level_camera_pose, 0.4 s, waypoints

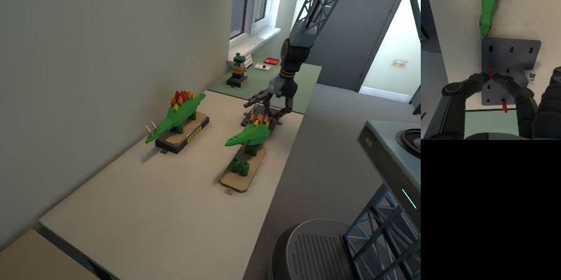R 297 510 861, -7 100 4, -88 -8 46, 6, tips 0 -16 176, 30 125 157, 0 14 178, -30 125 157. Base. Camera 569, 2 61 79, 100 -2 0
R574628465493600504412492546006t500500500i500500500m500500500r500500500 B500500500

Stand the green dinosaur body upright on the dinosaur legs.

R574628465493600504412492546000t500515493i500497502m500477488r500497503
